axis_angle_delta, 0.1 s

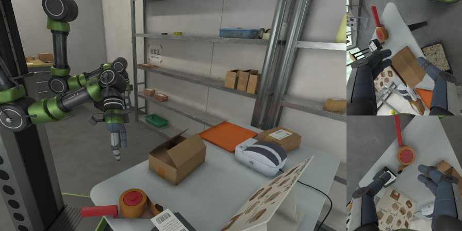R 512 -204 288, 8 0 -100, -24 97 -2, 58, tips 0 -38 146, 12 37 147, -12 37 146. L 392 198 281, 26 -52 -81, -8 83 -56, 54, tips 0 36 145, 12 -35 147, -12 -35 147. Base. Camera 760 -751 666, -11 92 -39, 99 14 4

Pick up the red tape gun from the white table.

right position: -0.1 0.1 0.1; rotation: -0.95 -0.31 0.04 0.1; thumb: 0.0 -0.1 0.0; index: 0.0 0.0 0.0; middle: 0.0 0.0 0.1
left position: -0.1 0.1 0.0; rotation: -0.97 -0.25 -0.07 0.1; gripper: 5.4; thumb: 0.0 0.0 0.0; index: 0.0 0.0 0.0; middle: 0.0 0.0 0.0
base: -0.1 -1.5 1.0
